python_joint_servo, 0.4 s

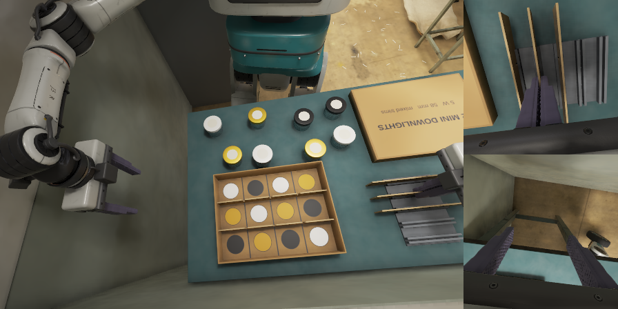R joints 91 37 -84 66 -92 97 -78, 579 -281 939, 0 0 -100, -96 -30 0, 90. L joints 109 71 -125 100 -87 73 -46, 428 421 838, 0 0 -100, 95 30 0, 2. Torso joints 333. Base. Camera 619 59 1425, -33 -21 -92, -21 97 -14
right.servo_j([1.591, 0.640, -1.469, 1.155, -1.600, 1.685, -1.357])
right.gripper.move(0.090)
left.servo_j([1.902, 1.243, -2.176, 1.740, -1.513, 1.271, -0.808])
left.gripper.move(0.002)
torso.move(0.333)
base.move(0.000, 0.000, 0.000)

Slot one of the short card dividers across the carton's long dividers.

right.servo_j([1.588, 0.626, -1.469, 1.158, -1.601, 1.682, -1.340])
right.gripper.move(0.063)
left.servo_j([1.929, 1.252, -2.158, 1.750, -1.504, 1.312, -0.809])
left.gripper.move(0.000)
